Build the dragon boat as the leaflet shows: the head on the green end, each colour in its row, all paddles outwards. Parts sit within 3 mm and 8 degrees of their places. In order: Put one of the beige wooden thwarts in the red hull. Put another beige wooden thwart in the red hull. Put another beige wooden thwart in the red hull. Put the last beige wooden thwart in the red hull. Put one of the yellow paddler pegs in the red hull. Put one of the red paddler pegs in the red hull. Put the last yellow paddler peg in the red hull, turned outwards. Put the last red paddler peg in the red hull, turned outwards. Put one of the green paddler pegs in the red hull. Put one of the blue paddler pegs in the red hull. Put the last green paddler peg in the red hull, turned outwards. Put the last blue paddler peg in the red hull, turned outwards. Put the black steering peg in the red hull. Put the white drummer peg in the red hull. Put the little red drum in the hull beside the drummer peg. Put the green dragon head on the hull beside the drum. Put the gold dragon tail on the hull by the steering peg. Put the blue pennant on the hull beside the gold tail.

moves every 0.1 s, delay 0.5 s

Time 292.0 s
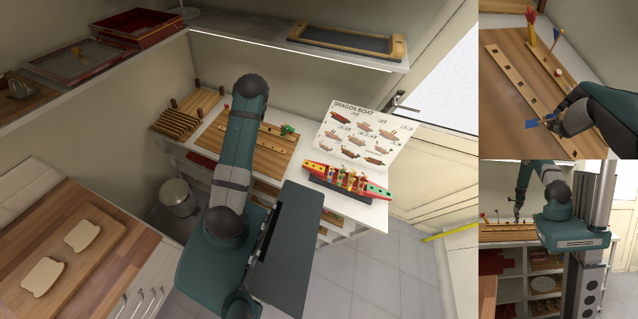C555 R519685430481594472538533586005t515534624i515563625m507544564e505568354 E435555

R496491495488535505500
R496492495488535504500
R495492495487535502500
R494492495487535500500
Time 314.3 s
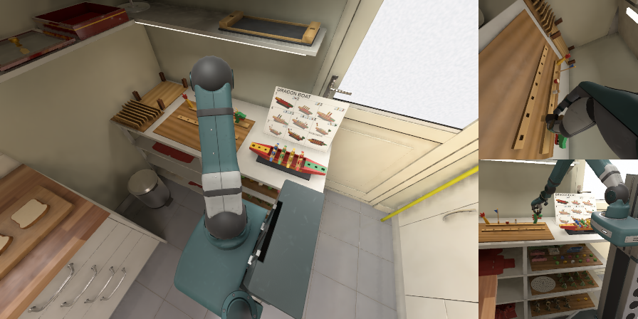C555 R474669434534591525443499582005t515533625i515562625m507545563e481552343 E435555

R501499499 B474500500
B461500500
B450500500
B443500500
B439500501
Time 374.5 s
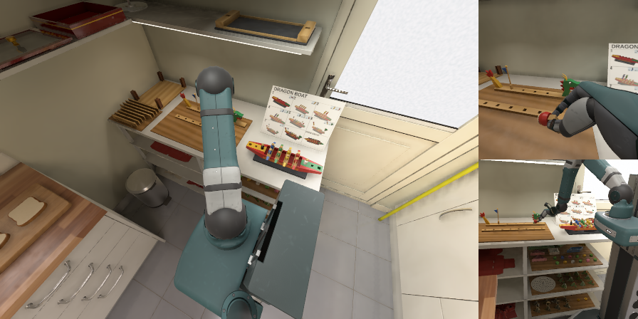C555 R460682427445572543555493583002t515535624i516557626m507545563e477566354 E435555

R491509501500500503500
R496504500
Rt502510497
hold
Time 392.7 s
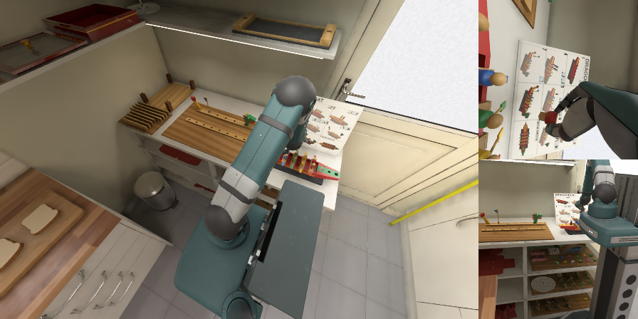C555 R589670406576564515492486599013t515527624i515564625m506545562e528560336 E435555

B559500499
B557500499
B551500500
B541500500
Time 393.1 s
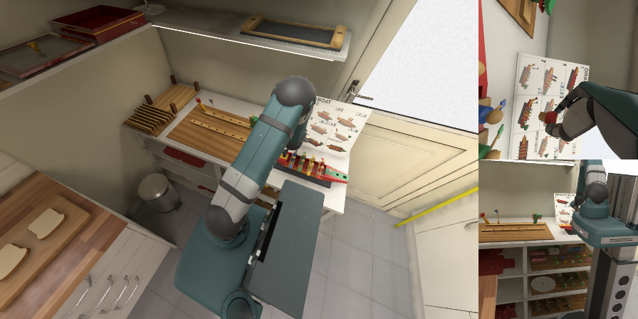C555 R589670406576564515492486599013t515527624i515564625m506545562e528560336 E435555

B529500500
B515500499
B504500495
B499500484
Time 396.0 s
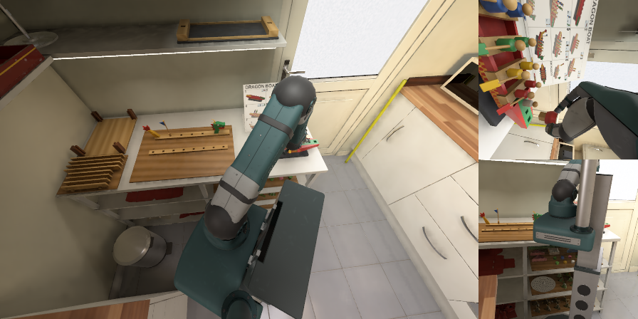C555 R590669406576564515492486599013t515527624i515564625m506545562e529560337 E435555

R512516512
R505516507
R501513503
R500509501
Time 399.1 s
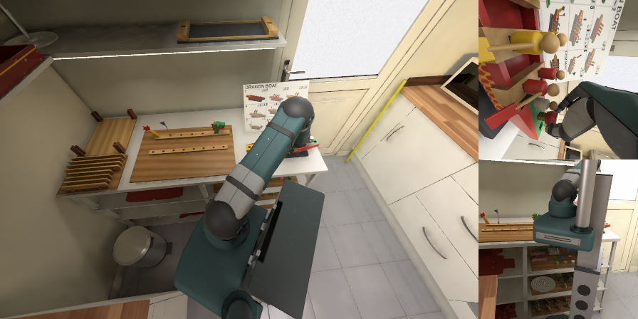C555 R603686419576564512492492599013t515527624i515564625m506545562e537580345 E435555

R499506499
R500506499
R500505500
hold
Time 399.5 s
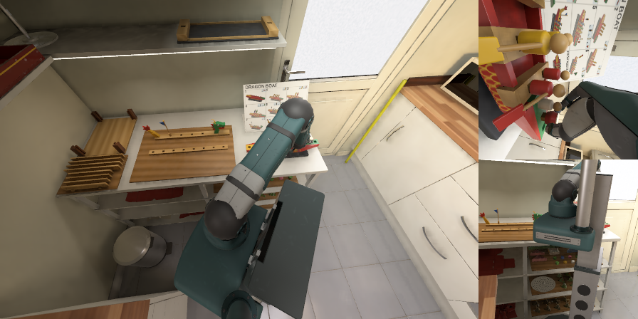C555 R603687419576564512492492599013t515527624i515564625m506545562e537580345 E435555

hold
hold
Rt500505499i500497500
Rt501500500i500499500
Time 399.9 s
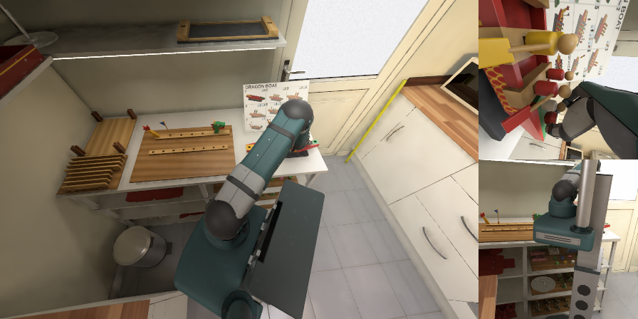C555 R603689419576564512492491599013t515527624i515564625m506545562e537582346 E435555

Rt500498500i500502500
Rt500496500i500504500
Rt500496500
Rm500500501
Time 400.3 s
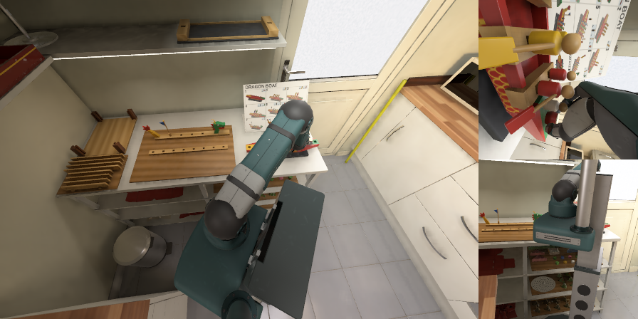C555 R603690419576564512492491599013t515527624i515565625m506545562e537582346 E435555

Ri500502500m500499505
Rm500499506
Rm500500506
Rm500500506
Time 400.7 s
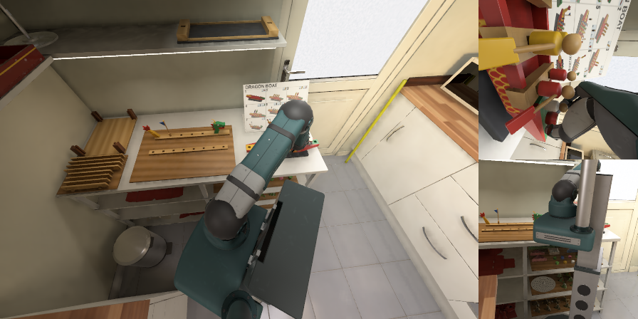C555 R603690419576564512492492599018t515524624i515568626m506545562e537582346 E435555

R497497499500499499500m500500505
R491493498m500499504
R485485498500499501500m500500502
R480475500500499503500
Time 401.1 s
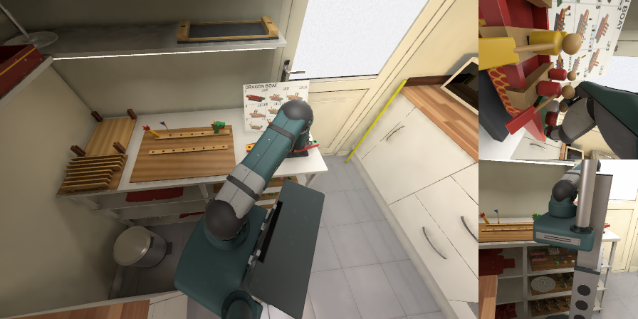C555 R603690419576564512492492599020t515522624i515570626m506544568e537582346 E435555

R479470503501500505500
R482470506501502508500
R481474513502504515500
R474479522503508523500
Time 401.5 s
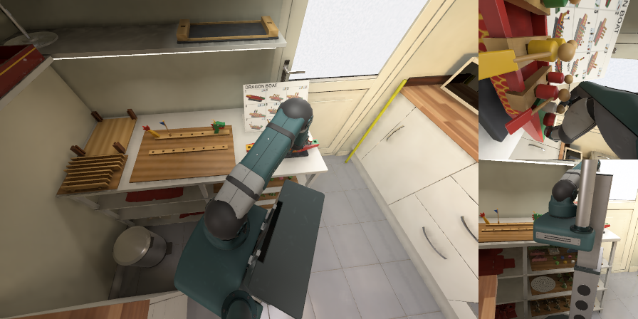C555 R599687418575564513491491599020t515522624i515571626m506543574e535578345 E435555

R468486527503511528500
R465491530502514530500
R465495531501516529500
R465498530500516527500
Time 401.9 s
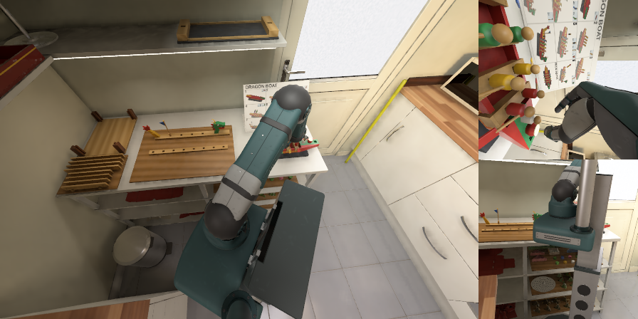C555 R590675421566574513494488599020t515522624i515571626m506544574e529567342 E435555

R468499526499515523500
R475499520498513518500
R482499515499510513500
R487500510499506508500
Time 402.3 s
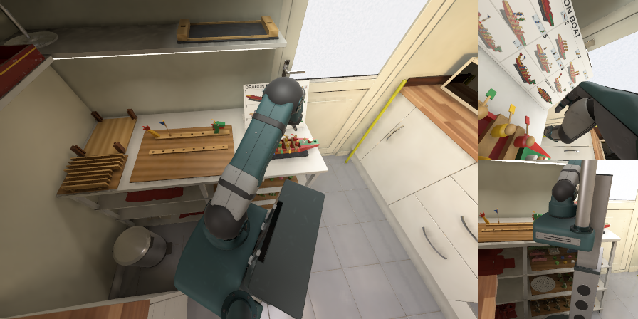C555 R575671433531595506520487597020t515522624i515571626m506544574e523565345 E435555

R493500506499503504500
hold
hold
hold
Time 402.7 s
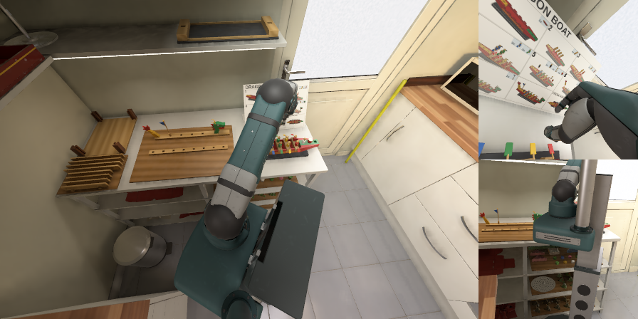C555 R563671442504600500541498591020t515522624i515571626m506544574e520569349 E435555

B500500503
B500500513
B500500528
R498500500 B500500542
B500500554
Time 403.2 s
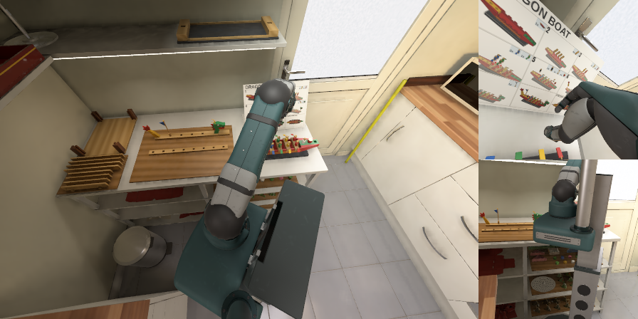C555 R561671444500600499543500590020t515522624i515571626m506544574e520570350 E435555

R499500500 B500500563
B500500569
B500500572
R499499500 B500500573
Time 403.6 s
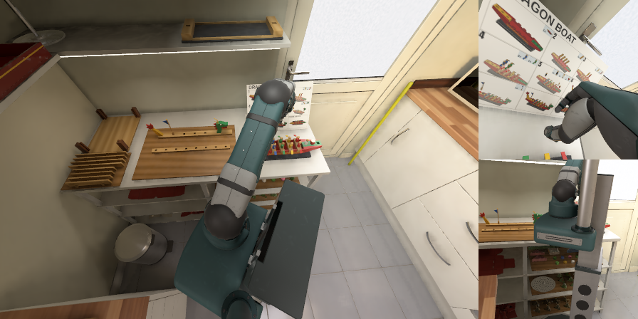C555 R561671444500600499543500590020t515522624i515571626m506544574e518570350 E435555

B500500570
R500500500 B500500563
B500500554
B500500543
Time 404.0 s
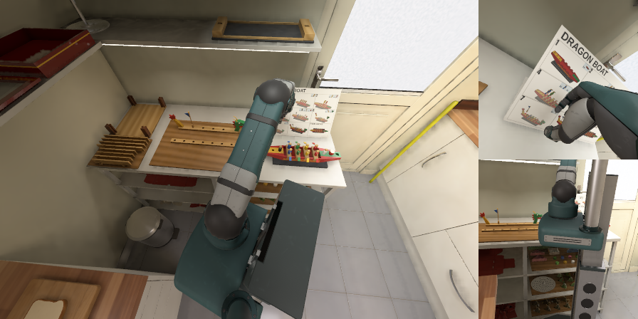C555 R561671444500600500543500590020t515522624i515571626m506544574e517570350 E435555

B500500530
R501500500 B500500515
R502500499 B504500504
B514500499
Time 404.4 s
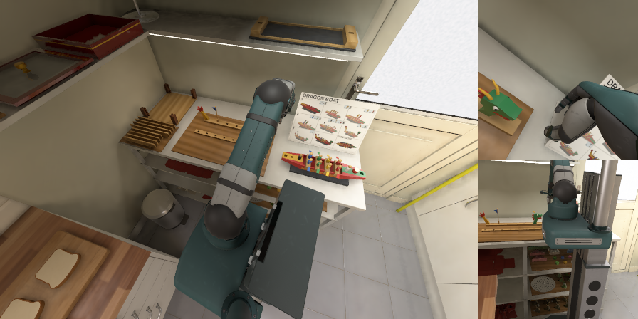C555 R561671444500600500543500590020t515522624i515571626m506544574e518570350 E435555

B521500499
B519500499
hold
hold
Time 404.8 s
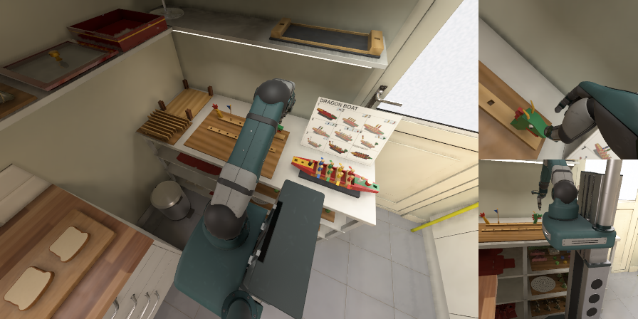C555 R561671444500600500543500590020t515522624i515571626m506544574e519570350 E435555

R502499499
hold
hold
hold
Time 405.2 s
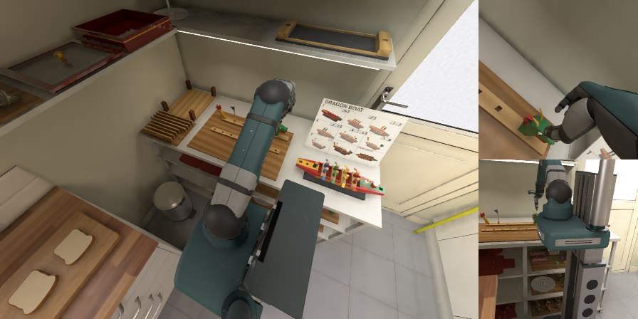C555 R562671443501600499543500590020t515522624i515571626m506544574e521570349 E435555

hold
hold
hold
hold
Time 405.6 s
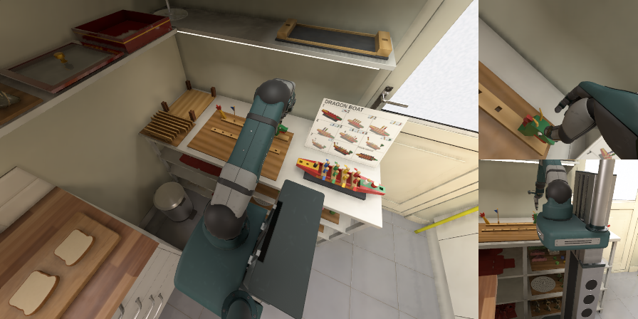C555 R561671443500600499543500590020t515522624i515571626m506544574e520570350 E435555

R499506499t500498500i500503500
R497514499
R495522499500499500500i500502500
R495527499
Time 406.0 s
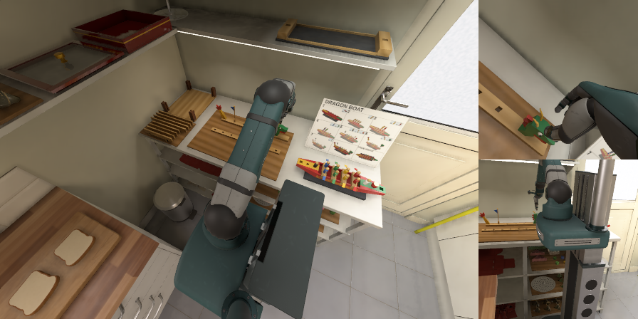C555 R561671444500600500543500590020t515522624i515571626m506544574e520570350 E435555

R497526499
R499520500
R499514500
R499509500
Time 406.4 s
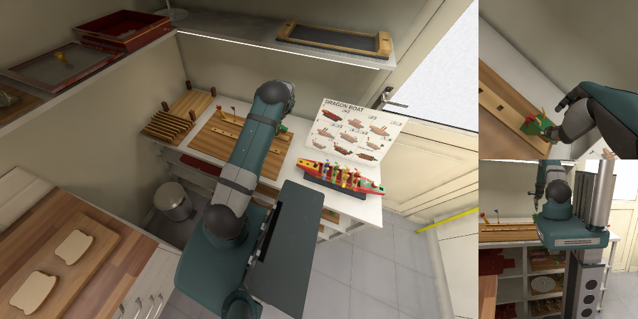C555 R560675443500600500543500590023t515521624i515573626m506544574e520572351 E435555

R500505499
hold
hold
R500499500
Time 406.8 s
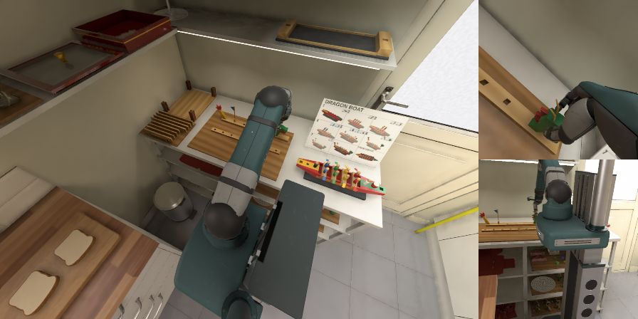C555 R559685443500600499542500591023t515520624i515573626m506544574e521577354 E435555

hold
hold
Rt500506500i500494500
R500499501
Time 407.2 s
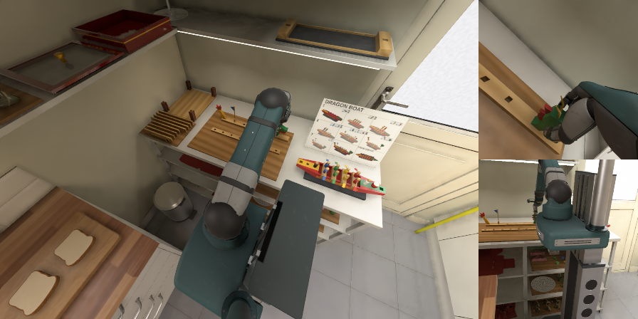C555 R559687443500600499542500591023t515520624i515573626m506544574e521578354 E435555

Ri500494500
Rt500505500i500494500
Rt500504500i500494500
Rt500504500i500498500
Rt501505499i501493498
Rt501511497i502488496m500500497
Rt501515495i502483494
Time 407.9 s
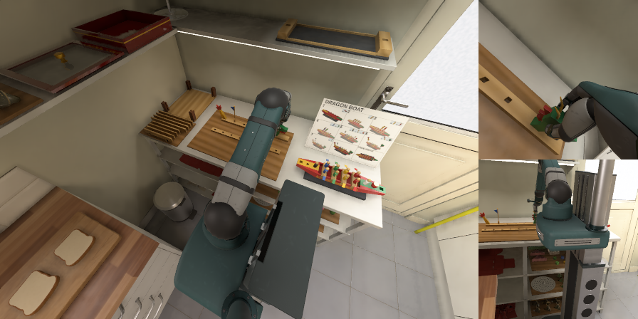C555 R559687443500600499542500591015t515526624i515567626m506544574e521578354 E435555

R500495500t501515495i502484495m500500497
R500488500t501516495i502484495m500500497
R499481499i503484495m500500497
R498479495m500500497
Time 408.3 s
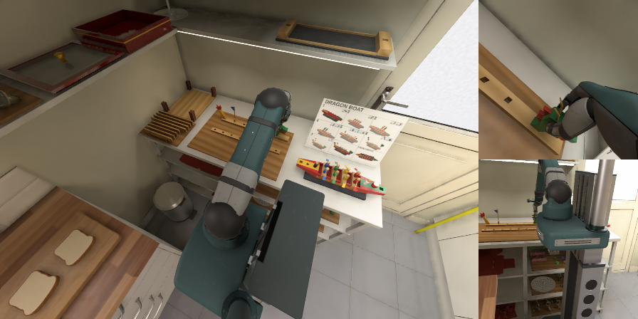C555 R559687443500600500542500591011t515528625i515564626m506544573e521578354 E435555

R493476485
R487474473500500500500m500500497
R482474464
R479477460m500500497
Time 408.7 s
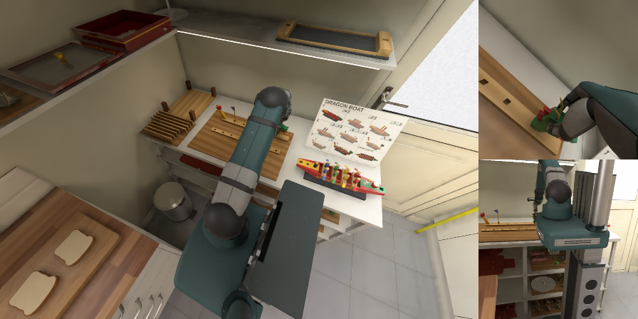C555 R559682443500600500542500591011t515528624i515564625m507544569e520575353 E435555

R479479459
R479479458
R480480459t502516496m500501498
R481482463
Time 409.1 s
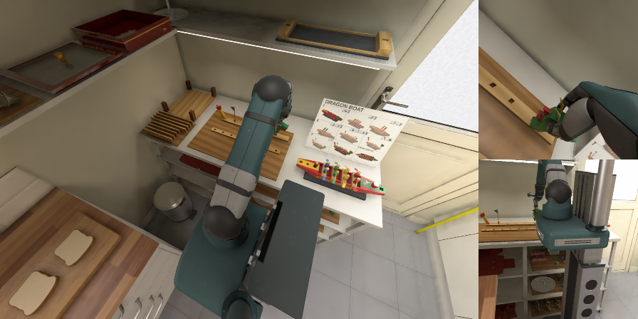C555 R554672433501600500542499591011t515529624i516564625m507544566e517561345 E435555

R484485469
R488488476
R492492484
R495495491
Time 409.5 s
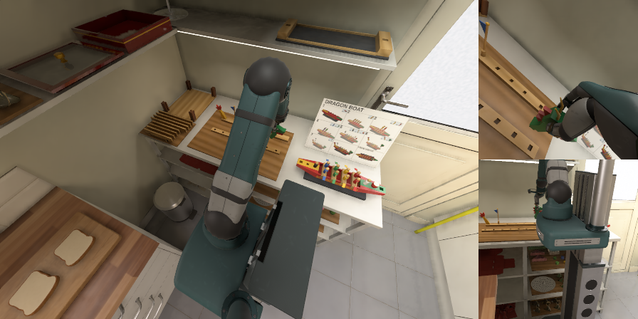C555 R545663415501600501542499591011t515529624i516564625m507544564e510546332 E435555

R497498496
hold
R500500500500500500500
hold
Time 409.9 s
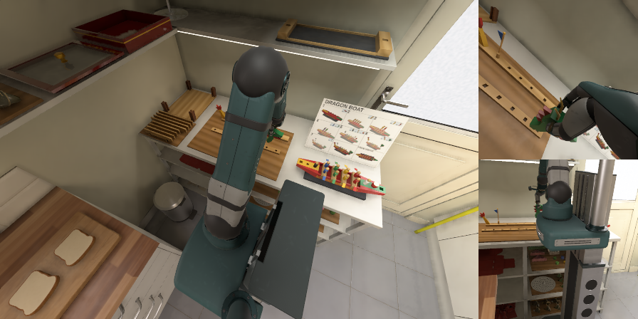C555 R540657404500600501542499591011t515529624i516564625m507545562e506539323 E435555

hold
B496500500
B489500500
B482500500
B475500500
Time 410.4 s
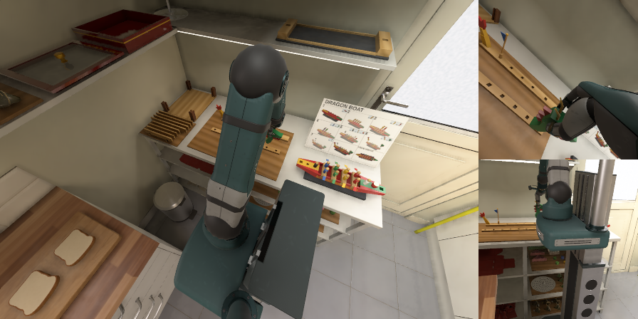C555 R539657403500600500542500591011t515529624i516564625m507545562e505539322 E435555

B467500500
B460500500
B454500500
B449500500
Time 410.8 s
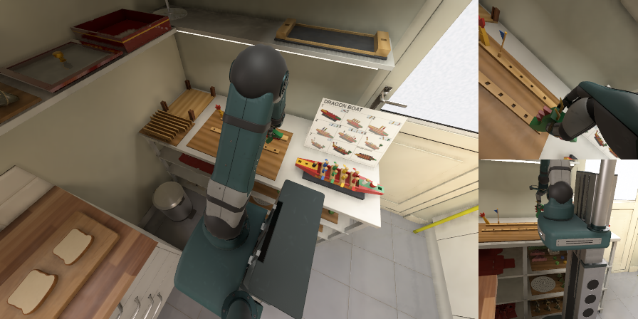C555 R539657403500600500542500591011t515529624i516564625m507545562e505539322 E435555

B444500500
B439500501
B435500501
B432500500
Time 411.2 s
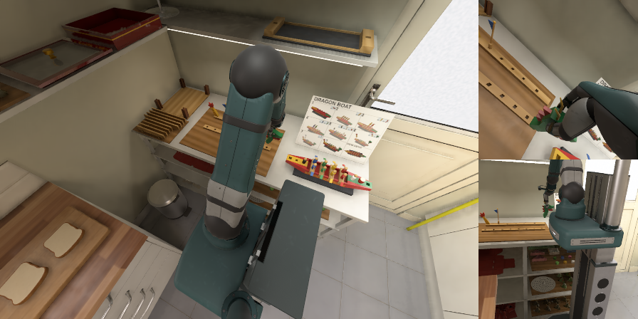C555 R539657403500600500542500591011t515529624i516564625m507545562e505539322 E435555

B431500500
B429500500
B428500500
Rt503516495 B428500500
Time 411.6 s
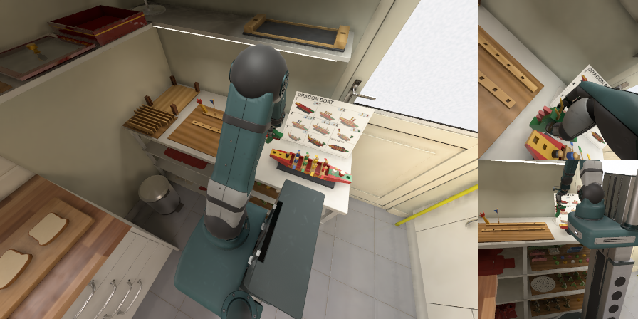C555 R539657403500600500542500591011t515529624i516564625m507545562e505539322 E435555

B429500500
B431500500
B434500500
B438500500
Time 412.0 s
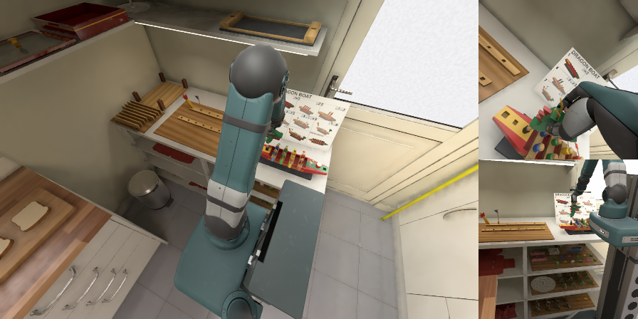C555 R539657403500600500542500591011t515529624i516564625m507545562e505539322 E435555

B442500500
B446500500
B452500501
B458500501
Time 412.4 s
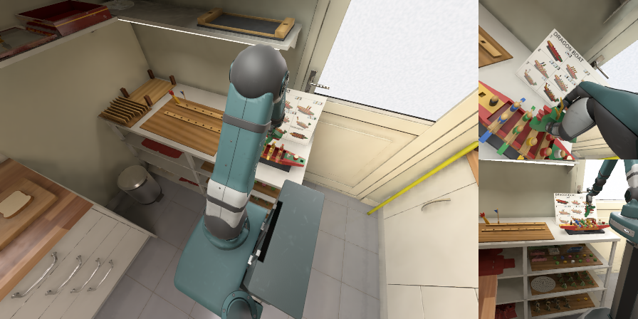C555 R539657403500600500542500591011t516529624i516564625m507545562e505539322 E435555

B465500500
B472500500
B479500500
B486500500
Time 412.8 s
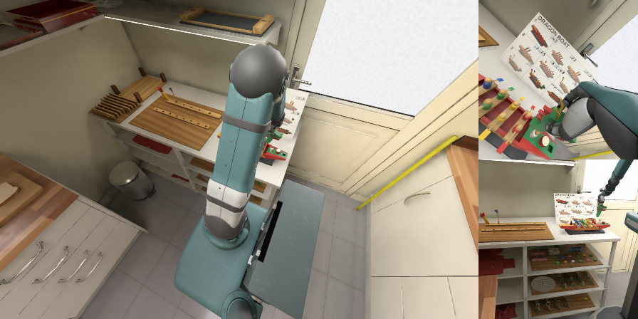C555 R539657403500600500542500591011t516529624i516564625m507545562e505539322 E435555

hold
hold
hold
hold
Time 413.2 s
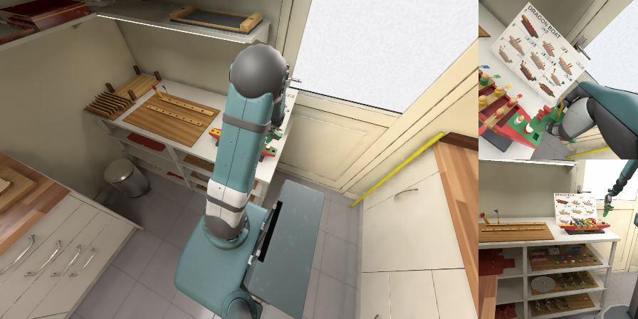C555 R539657403500600500542500591011t516529624i516564625m507545562e505539322 E435555

hold
R504505500
R508511500499500499500
R513518499498500499500
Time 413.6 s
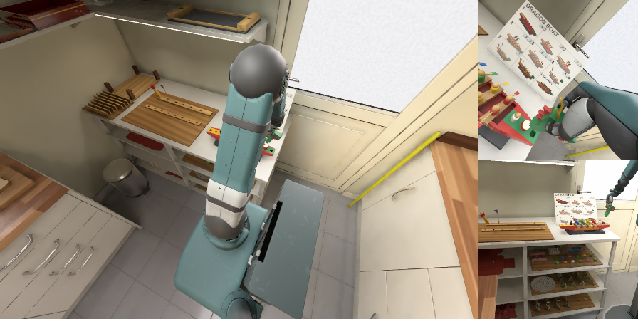C555 R539657403500600500542500591011t516529624i516564625m507545562e506539322 E435555

R516523498498501499500
R512523499
R507521499
R503515499
